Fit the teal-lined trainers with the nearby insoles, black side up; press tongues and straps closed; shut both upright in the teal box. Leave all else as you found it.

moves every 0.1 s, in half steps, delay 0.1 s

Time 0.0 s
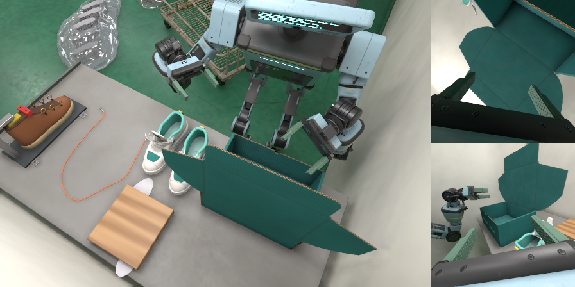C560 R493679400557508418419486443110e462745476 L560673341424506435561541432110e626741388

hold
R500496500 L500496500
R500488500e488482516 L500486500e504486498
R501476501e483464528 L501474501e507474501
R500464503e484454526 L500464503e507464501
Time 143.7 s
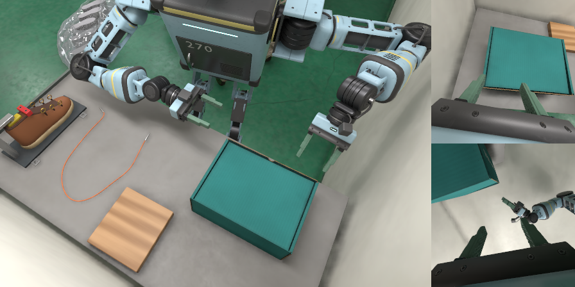C560 R504677376587500451549493587069e389692437 L571678339465579449418500557070e648639418

done
